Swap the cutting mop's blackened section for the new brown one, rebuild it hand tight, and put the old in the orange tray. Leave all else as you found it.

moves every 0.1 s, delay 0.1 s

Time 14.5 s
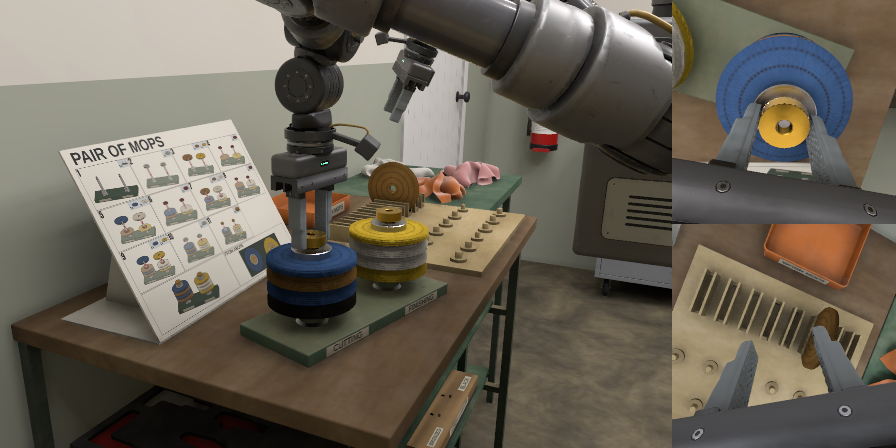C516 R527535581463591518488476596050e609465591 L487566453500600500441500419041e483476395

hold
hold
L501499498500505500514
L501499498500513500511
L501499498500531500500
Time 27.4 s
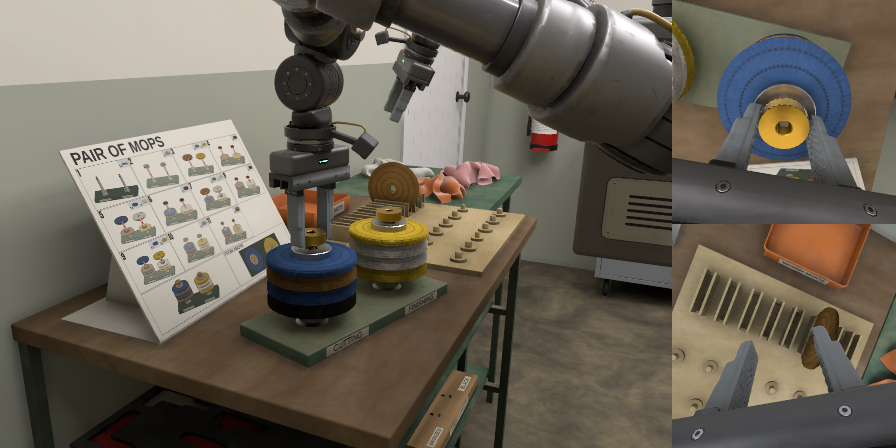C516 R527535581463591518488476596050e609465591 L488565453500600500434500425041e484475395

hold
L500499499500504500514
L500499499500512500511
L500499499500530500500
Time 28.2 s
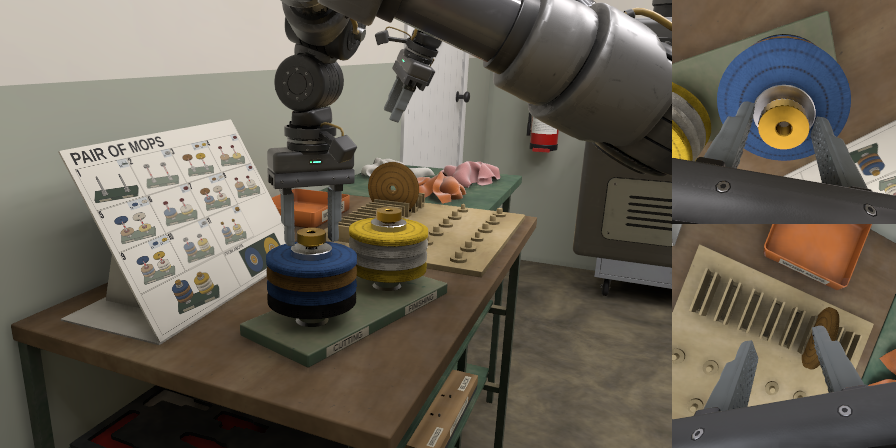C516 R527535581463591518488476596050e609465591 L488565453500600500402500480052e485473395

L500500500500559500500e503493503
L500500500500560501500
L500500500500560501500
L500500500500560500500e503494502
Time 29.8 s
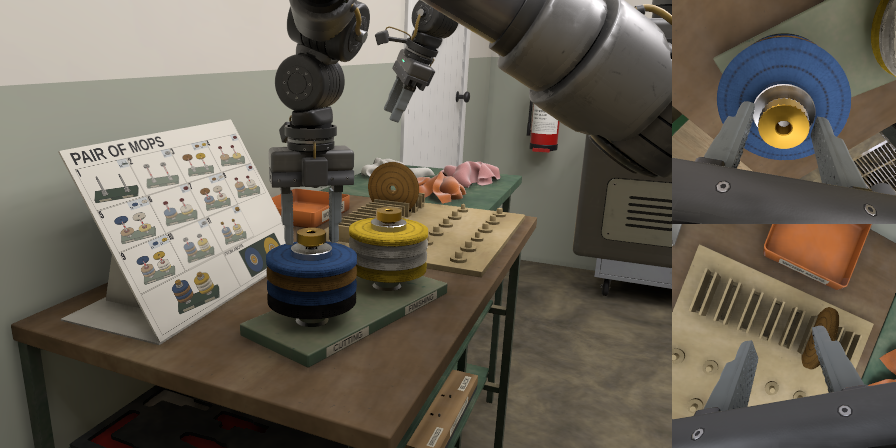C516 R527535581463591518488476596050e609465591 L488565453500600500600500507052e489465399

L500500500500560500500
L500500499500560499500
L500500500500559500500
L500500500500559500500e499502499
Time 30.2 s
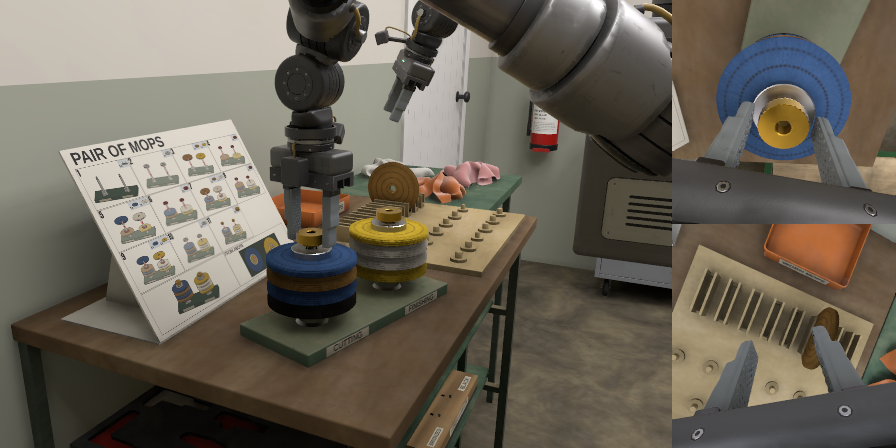C516 R527535581463591518488476596050e609465591 L488565453500600500573500432052e489465398

L500500500500560500500
L500500500500559500500
L500500500500555500460
L500500500500533500460
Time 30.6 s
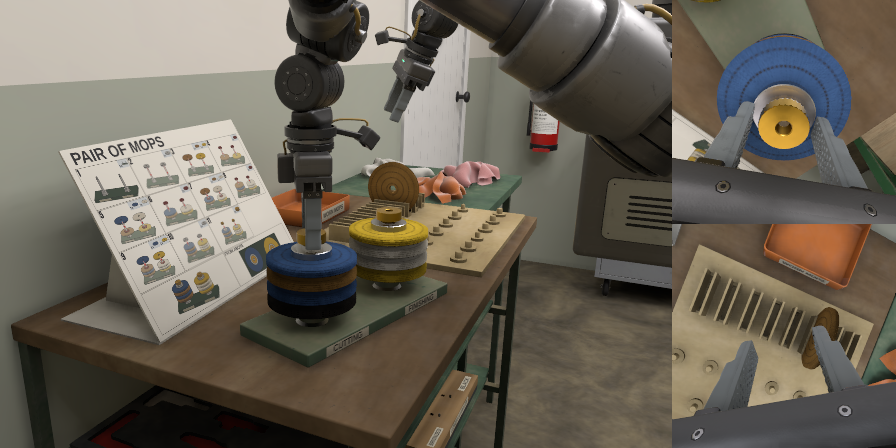C516 R527535581463591518488476596050e609465591 L488565453500600500501500400052e489465398

L500499500500505500460
L500499500500474500500
L500500500500453500500
L500500499500443500460
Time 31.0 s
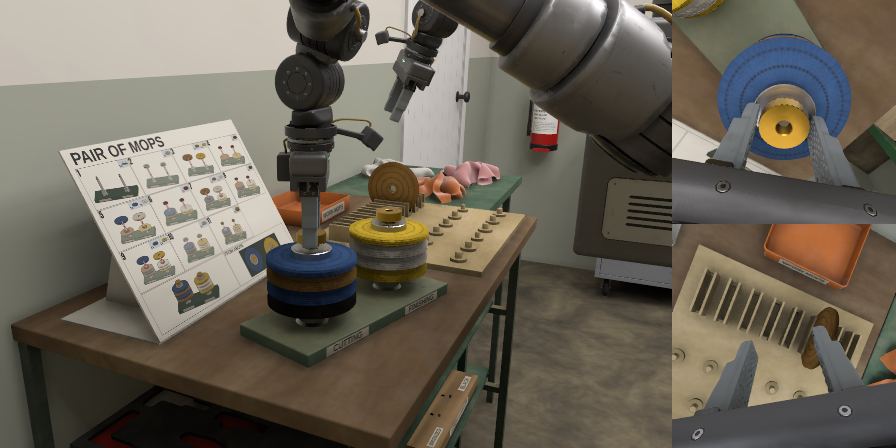C516 R527535581463591518488476596050e609465591 L488565453500600500505500400041e489465398

L500500500500441500490e497504498
L500500500500440500490
L500500500500440500490
L500500500500440500500
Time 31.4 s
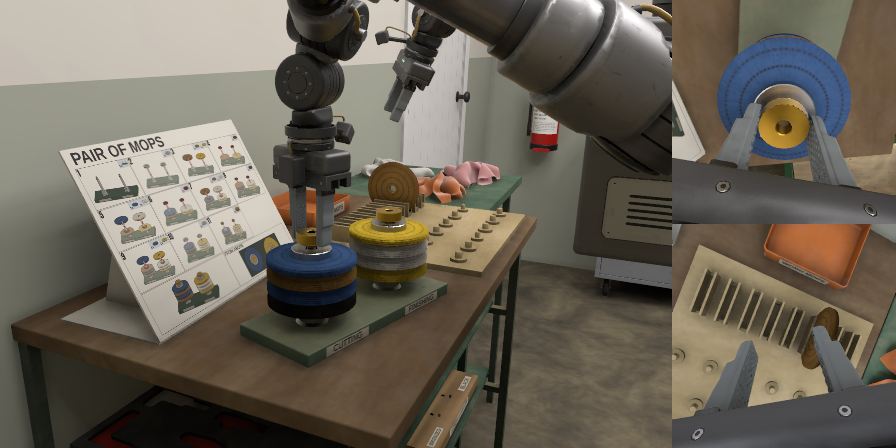C516 R527535581463591518488476596050e609465591 L488565453500600500576500435041e488467397

L500500500500440500500e498504498
L500500500500440500500
L500500500500440500500
L500500500500440500500
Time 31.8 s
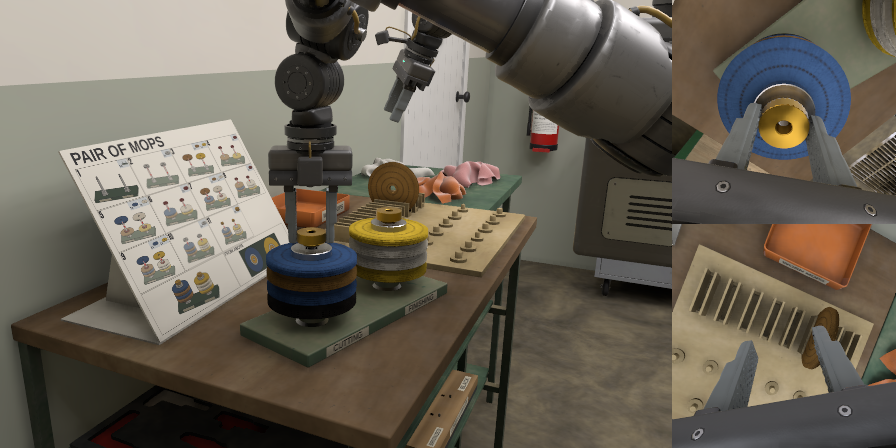C516 R527535581463591518488476596050e609465591 L488564453500600500600500500041e487470397

L500500500500440500500e498504498
L500500500500440500500
L500500500500441500500
L500500500500440500500e498503498
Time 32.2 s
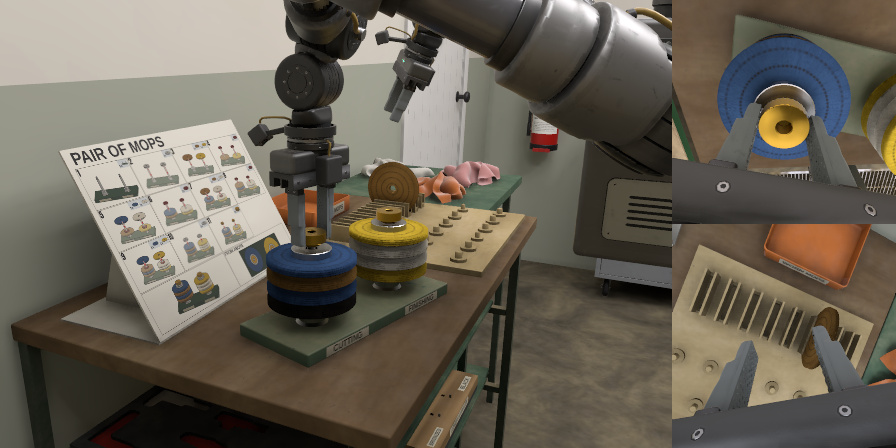C516 R527535581463591518488476596050e609465591 L488564453500600500560500580041e486472396

L500500500500440500500
L500500500500440500500
L500500500500441500500
L500500500500440500500
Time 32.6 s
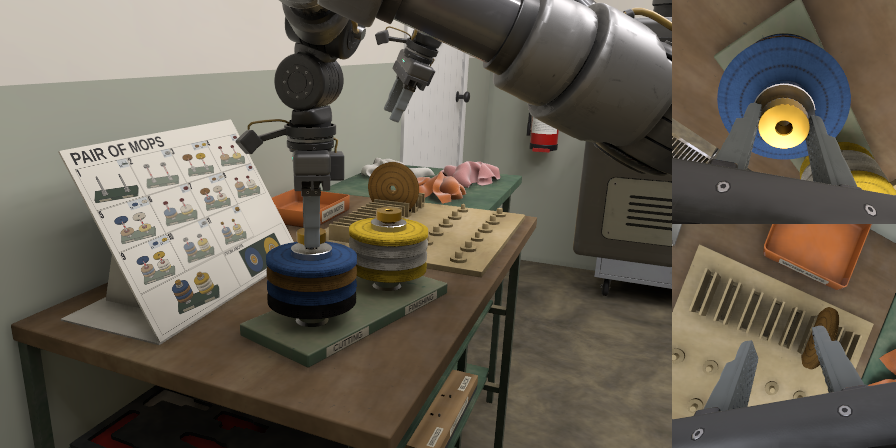C516 R527535581463591518488476596050e609465591 L488564453500600500483500599041e485474395

L500500500500440500500e500500500
L500500500500440500500e504492502
L500500500500441500500
L500500500500440500500e500500500
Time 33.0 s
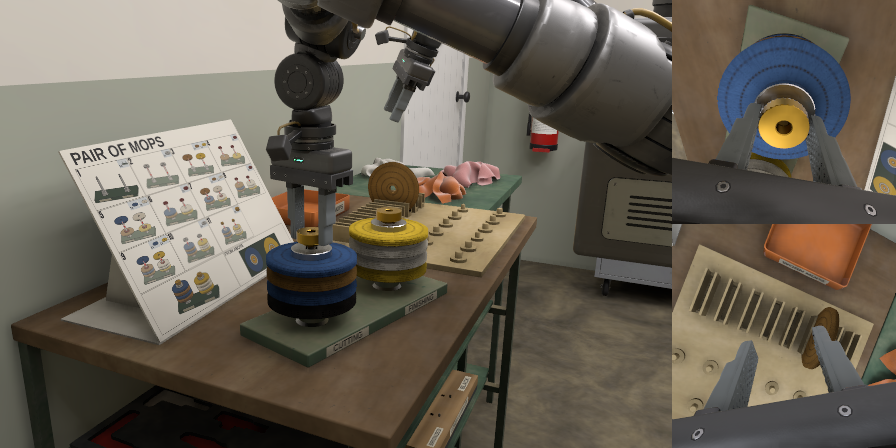C516 R527535581463591518488476596050e609465591 L488564453500600500422500563041e484474395

L500500500500441500500
L500500500500440500500
L500500500500441500500e498504500
L500500500500441500500e503493501
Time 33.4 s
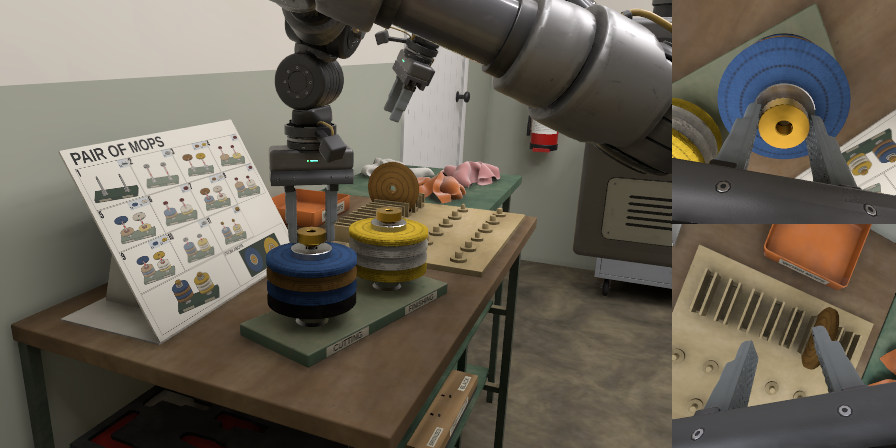C516 R527535581463591518488476596050e609465591 L488564453500600500403500476041e484475395

L500500500500444500500
L500500500500462500500
hold
hold
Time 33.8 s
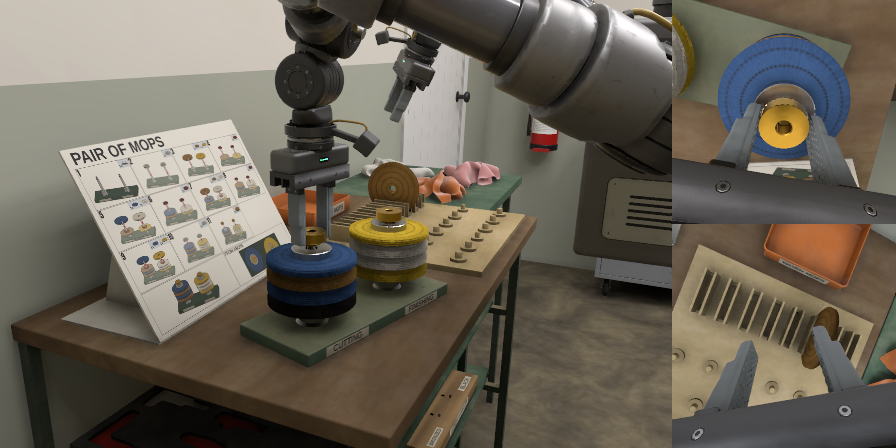C516 R527535581463591518488476596050e609465591 L488564453500600500435500424041e484474395

hold
L500500500500504500515
L500500500500512500511e502496501
L500500500500529500500
L500500500500546500500
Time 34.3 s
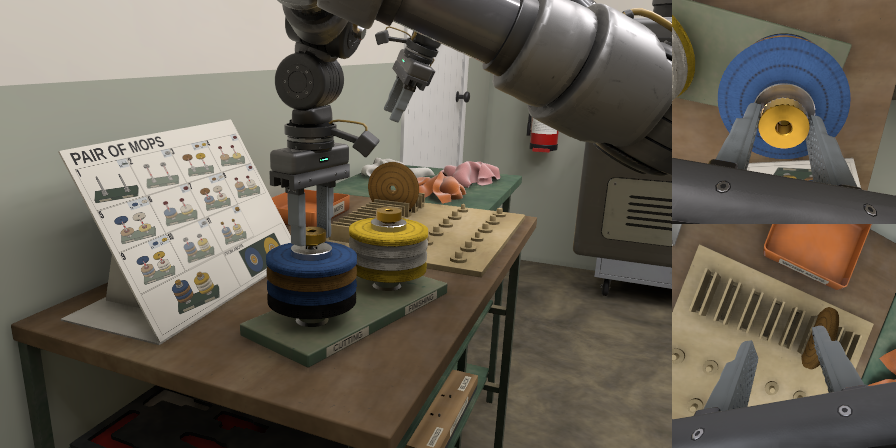C516 R527535581463591518488476596050e609465591 L488564453500600500431500428045e485474395

L500500499500555500500e503494502
L500500499500557500500
L501500500500557500500
L501500500500558500500
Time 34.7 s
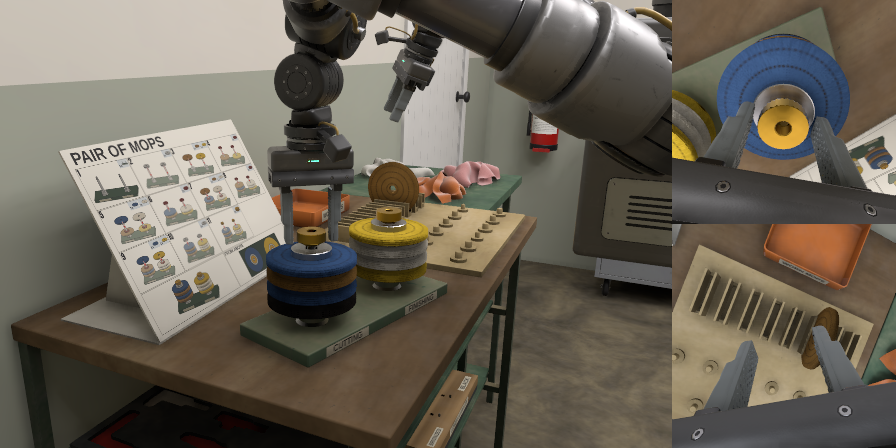C516 R527535581463591518488476596050e609465591 L488564453500600500401500488052e486472396

L500500500500557500500e503493502
L499499500500557500500
L500499500500557501500
L500500500500558500500
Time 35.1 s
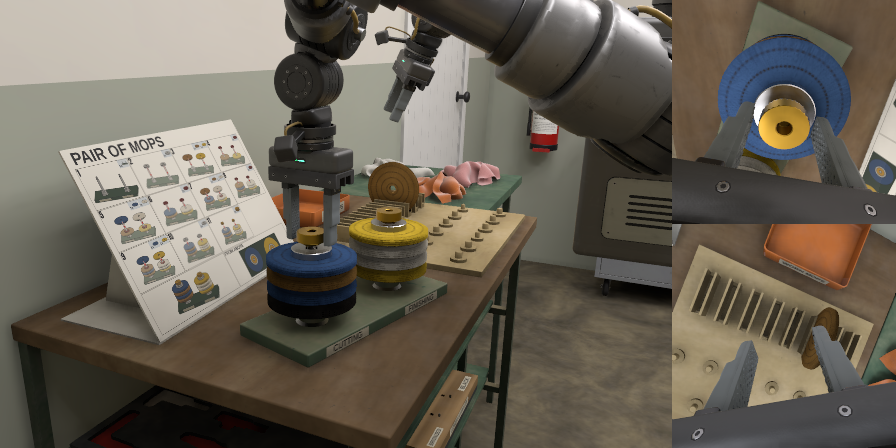C516 R527535581463591518488476596050e609465591 L488564453500600500421500562052e486470396

L500500500500558500500e504493503
L500500500500558500500
L500500500500558500500
L500500499500558500500
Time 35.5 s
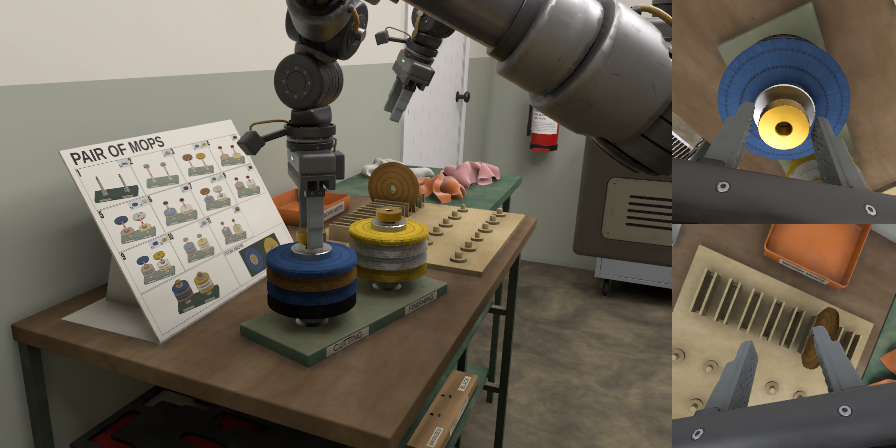C516 R527535581463591518488476596050e609465591 L488564453500600500479500598052e488467397

L500500500500557500500e504492501
L500500500500558500500
L500499500500558500500
L501499500500557500500
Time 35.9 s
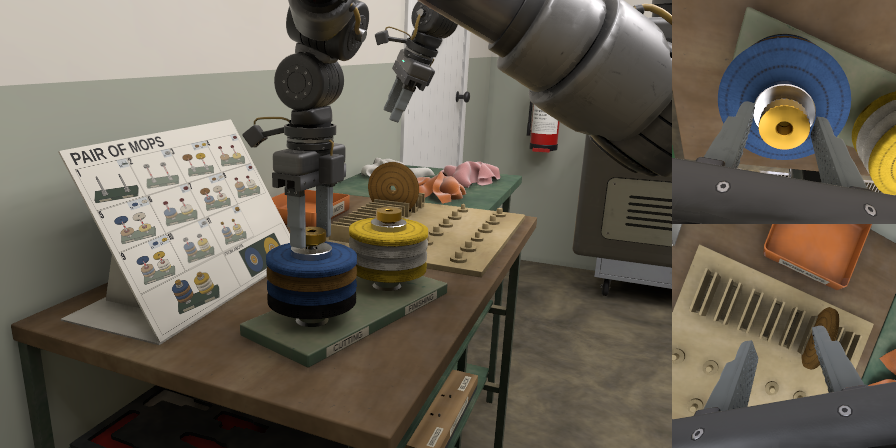C516 R527535581463591518488476596050e609465591 L488564453500600500563500578052e489465398

L500500500500558500500e498502497
L500500499500558500500
L500500499500558500500
L500500500500558500500
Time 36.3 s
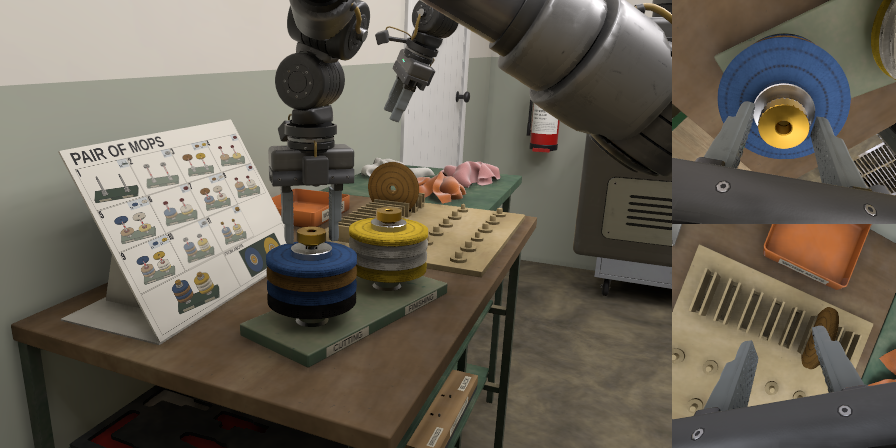C516 R527535581463591518488476596050e609465591 L488564453500600500600500510052e489465398

L501500501500557500500
L500500500500557500500e499502499
L500500500500558500500
L500500499500557499500
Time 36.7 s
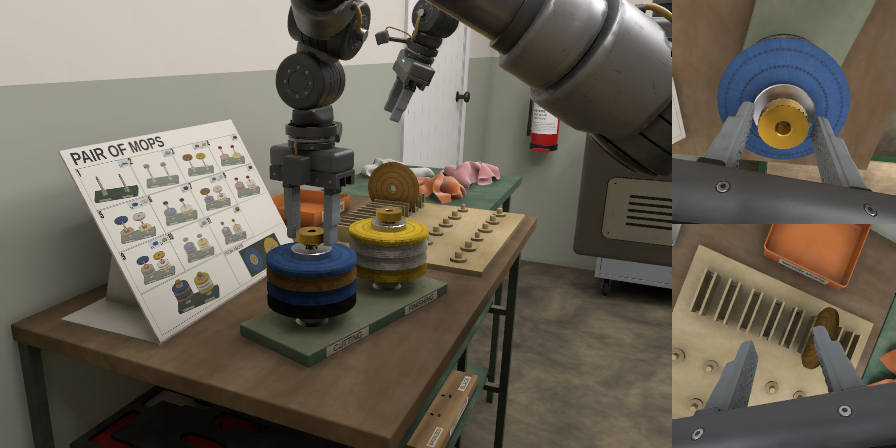C516 R527535581463591518488476596050e609465591 L488564453500600500577500436052e489465398

L500500500500557500500
L500500500500553500460
L500500500500532500460
L500500500500504500460
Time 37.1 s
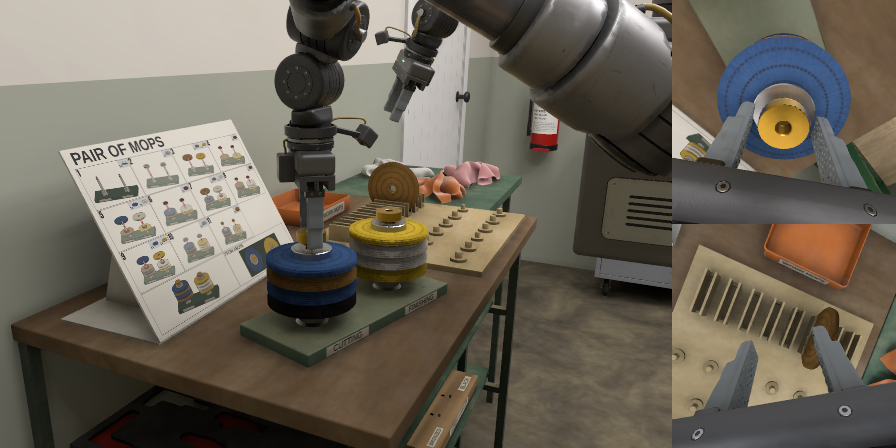C516 R527535581463591518488476596050e609465591 L488564453500600500511500401052e489464398

L500500500500474500500
L500500500500455500460
L500499500500445500490e498504499
L500499500500443500490
